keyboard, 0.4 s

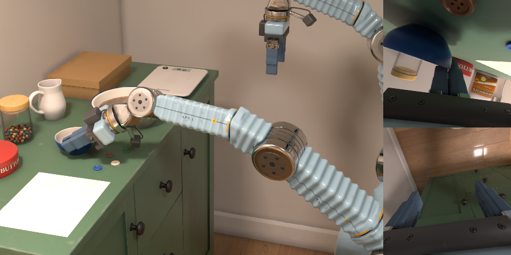R 219 579 1597, 0 100 0, -31 0 -95, 94. L -300 676 1324, -86 50 10, -1 17 -98, 7. Camera 717, -1 43 90, 100 1 0

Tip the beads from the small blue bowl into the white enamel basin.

L> d2 r3 x6
